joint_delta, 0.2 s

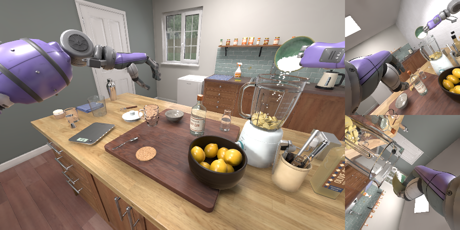R joints 122 72 -78 90 62 -27 -59, 651 -439 450, 85 -53 -2, 53 85 2, 0, tips 17 39 124, 20 54 126, 4 52 125, -12 56 122. L joints 118 43 -72 76 117 -47 -27, 635 92 377, 33 -46 -83, -48 67 -56, 34, tips 15 -22 124, 21 -71 125, 4 -71 125, -12 -72 122. Torso joints 468. Head 2 26. Camera 160 3 478, 90 3 -44, 4 -100 0

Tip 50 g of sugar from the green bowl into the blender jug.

R495503502507478509506500t503535482i500478489m500491495r501496498 L500501500501500500500501t500500500i500500500m500500500r500500500 E499500
